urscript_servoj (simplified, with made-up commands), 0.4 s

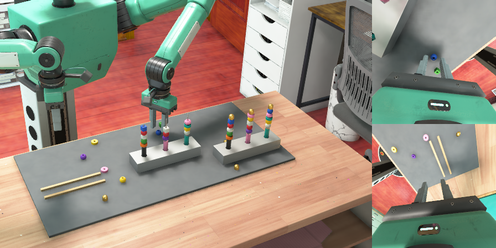R joints 138 61 -121 114 -66 92 -10, 487 -328 208, 1 1 -100, 85 -52 0, 35. L joints 122 17 -126 111 -67 57 1, 501 41 42, 1 -1 -100, -97 -24 0, 32. Torso joints 675. Camera 1613 -985 1035, -58 60 -54, 70 71 4
right: servoj([2.4014, 1.0561, -2.1057, 1.9933, -1.1449, 1.6015, -0.1831])
right: rq_move(173)
left: servoj([2.1281, 0.2956, -2.2001, 1.9295, -1.1621, 0.9972, 0.0126])
left: rq_move(180)
set_torso([0.675])

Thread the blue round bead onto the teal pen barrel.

left: servoj([2.1013, 0.2809, -2.2181, 1.9262, -1.1941, 0.9732, 0.0279])
left: rq_move(187)
